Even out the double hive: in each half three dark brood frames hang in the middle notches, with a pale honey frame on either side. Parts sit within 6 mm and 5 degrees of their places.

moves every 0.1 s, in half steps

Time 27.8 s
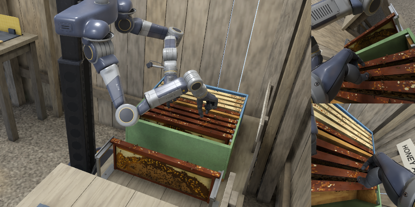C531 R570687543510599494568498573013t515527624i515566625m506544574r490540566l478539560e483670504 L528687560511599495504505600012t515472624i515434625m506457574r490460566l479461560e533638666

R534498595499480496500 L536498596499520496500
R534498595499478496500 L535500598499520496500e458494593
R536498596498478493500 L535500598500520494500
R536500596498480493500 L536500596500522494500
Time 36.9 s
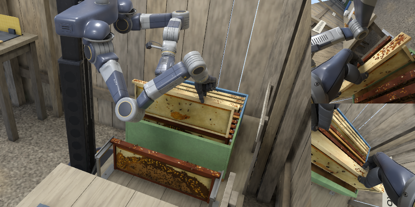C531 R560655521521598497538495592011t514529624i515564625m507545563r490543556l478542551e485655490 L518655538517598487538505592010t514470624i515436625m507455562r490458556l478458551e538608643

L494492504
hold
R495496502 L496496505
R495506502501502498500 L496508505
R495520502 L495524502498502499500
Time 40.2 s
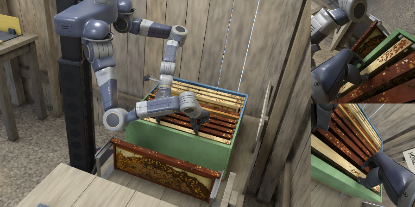C531 R560695521521598497540495591018t514524624i515570625m507544564r490543557l478541551e471674501 L518695539517598487538505592018t514476624i516430625m507455564r490458557l478459552e538629643

R521458554500520506500i500510500m500498507r500498506l501498506 L520458552502478505500t501511500i500490500m500502507r500502507l500502505e505466551
R527470572502526507500m500500506r500499504l500499504 L528470570504472508500m500500506l500501504e501474568
R531482579504532508500m500501504r500500504l500500503 L530482577503468510500m499500505r500500503l500500502
R533492580504534508500m500501503r500500502l500500502 L531494579503466510500r500500502l501500502
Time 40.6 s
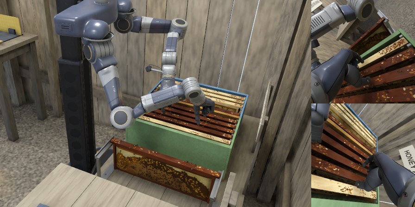C531 R566689535514599495557496582033t515513624i515580625m507543572r490541563l478540557e478672503 L524689553514599492518505598033t515486624i515420625m506457573r490460563l478460557e538624657

R531496579504532508500r500500502 L531498579503468510500r500500502
R530498581504532508500r500500502l501500501 L531500579501468509500r500500502e478496577
R531498579504534506500r500500502l501500501 L532498577501466509500l500500502e475494576
R531498579504534506500r500499501 L532498577501466509500r500500501e470498572
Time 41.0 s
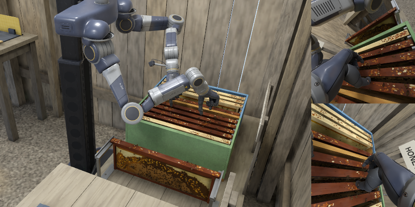C531 R573689553507600494576498565034t515513624i515580625m507544574r490541565l479540559e487671510 L531689570508600496492505600033t515487624i515420625m506457574r490459566l479461559e533624675

R531498579504534506500r500499501 L529500579500468511500e465496574
R531500579505534504500 L531502579498468510500
R530504577505534504500 L532504577499468508500
R528512570505530504500 L528512570500470506500
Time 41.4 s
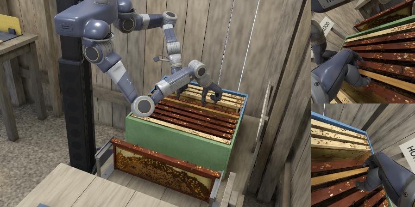C531 R580689570501600497590501543034t515513624i515580625m507544574r490540566l479539559e497668519 L538689587502600496467504594033t515487624i515420625m506457574r490460566l478461560e524624691

R523520559506526502500e527488537 L523520559500474506500
R514526539504518499500 L514526537501482504500
R506528519503510499500 L508528520501492503500
R501518504 L502518507
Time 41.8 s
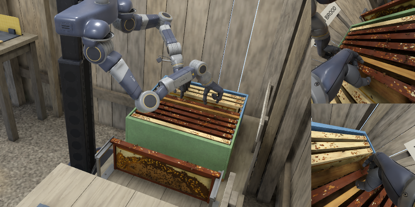C531 R584695580500600499595501530034t515513624i515580625m507544574r490540566l479539559e500667526 L542695597498600496454503589033t515487624i515420625m506457574r490460566l478461560e518628698

R498504499500500500500 L498504499500498500500
L497498497
R498498499
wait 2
R499498497 L499498497
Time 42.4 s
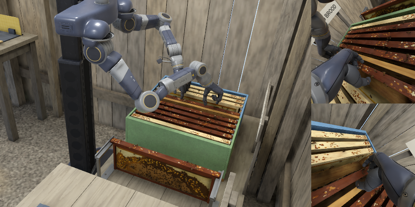C531 R584696580499600499595501530034t515513624i515580625m507544574r490540566l479539559e500667526 L542695597498600496453503588033t515487624i515420625m506457574r490460566l478461560e517628698

R499500496 L499498496
R499500496
hold
hold
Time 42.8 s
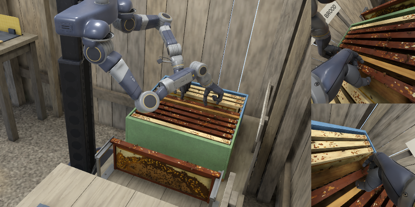C531 R585696579499600499595501530034t515513624i515580625m507544574r490540566l479539559e500667526 L543695597498600496454503589033t515487624i515420625m506457574r490460566l478461560e518628697

R496512499 L496514499e504502495
R496526499 L497530497
R497528497 L499530497
R497524497t500500501 L498524499t500499500i500501500
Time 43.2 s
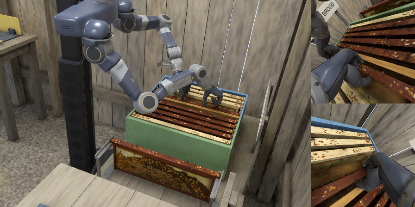C531 R584700579500600499595501530033t516514624i515580625m507544574r490540566l479539559e499669526 L543700596498600496453503588033t515487624i515421625m506457574r490460566l478461560e518631697

R497520497t499505500i500495500m500500499r500500499 L496518499
R497520497t499508500i500492500m500500497r500500497l500500498 L497516497i500499500
Rt499499500i499500500m499500501r499500500l500500501 L496514499t500499500
Rr500500501 L495510496504502501500
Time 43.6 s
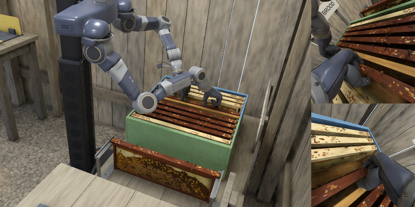C531 R584702580499600499595501530028t515517624i515576625m506544572r490540565l479539558e498669526 L543702597499600494453505588032t515486624i514422625m506457574r490460566l478461560e517633697

Rt500504500i500496500m500500502l500500501 Lt500496500i501500500
Rt501516498i502483498m500500498r500501498l500500498 Lt500495500
Rt501527494i503474494m500500497r500500497 L495506496
Rt503530492i503473492m500500497r500500497l501500497 Lt501491499i502509499m500500499r500500499l501500499
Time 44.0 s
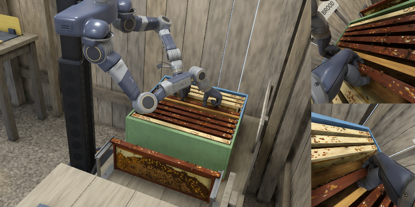C531 R584703580499600499595501530023t513520624i516572625m506544572r490541564l478539558e498669526 L543703597499600495453504588028t514483624i514423625m506457574r490460566l478461560e517633697

Rt506530491i503473491m500500497r500500497 Lt502481497i503520497m501500497r500500497l501500497
Rt508528492m500500497r500500497l501501498 Lt503473494i504529493
Ri501475492m500500497r500500497l500501498 Lt505476494m500500497r500500497l501500497
Rt509526492m500500497r500500497l500500498 Lt508478494i503524493m500500497r500500497
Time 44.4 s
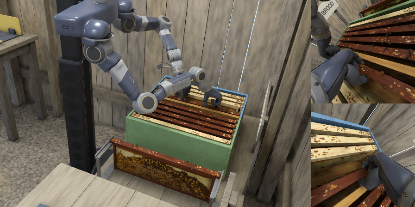C531 R584703580499600499595501531018t511523623i518569625m506544568r490540560l479540555e498669526 L543703596499600495454504589019t509477623i515428625m507457571r490460563l479461557e518633697

Rt510526492m500500497l500500498 Lt510479495m500500497r500500497l500500498
Rt512526492m500500497r500501497l500501498 Lt511480495m500500497r500500497l500500498
Lm500500497l500500498
R498500493t513526492m500501498l500501498 L492502499t512480494m500500497r500499497l500499498
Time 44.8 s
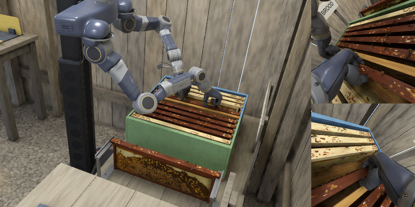C531 R584703580500600499595501532018t510524623i517569625m506544565r490541557l478541552e498670526 L543703596499600495454504589019t509476623i515428625m506457567r490460560l479460554e518633697

R498490493t514526492r499501499 L494494498
R496478494 L495480496m500499498r500499498l500499498
R496462494 L495464496
R496446494t515527492m500500499r500502499 L495448496t513479494m500499498r500499499l500499499
